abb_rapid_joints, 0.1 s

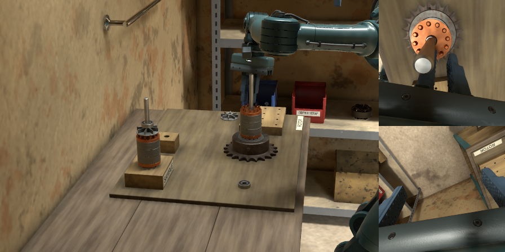R joints 147 54 -107 124 -47 98 -113, 290 -202 1194, 0 0 -100, 0 100 0, 110. L joints 101 46 -104 110 -91 93 148, 433 228 983, 2 22 -97, 100 -9 0, 17. Torso joints 411. Base. Camera -180 1789 1579, 42 -82 -38, -89 -45 -2
T_ROB_R: MoveAbsJ [147.2,54.0,-107.5,123.6,-46.7,97.6,-112.8], vmax, fine, tool0;
T_ROB_R: g_MoveTo 110.0;
T_ROB_L: MoveAbsJ [101.1,45.8,-103.7,110.2,-91.5,93.0,148.0], vmax, fine, tool0;
T_ROB_L: g_MoveTo 16.6;
Set_torso [411.2];
Set_base [0.0,0.0,0.0];

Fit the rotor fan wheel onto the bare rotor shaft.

T_ROB_R: MoveAbsJ [147.2,54.1,-107.5,123.6,-46.7,97.6,-112.8], vmax, fine, tool0;
T_ROB_L: MoveAbsJ [102.1,42.4,-102.7,108.8,-90.8,94.6,146.3], vmax, fine, tool0;
T_ROB_L: g_MoveTo 56.6;
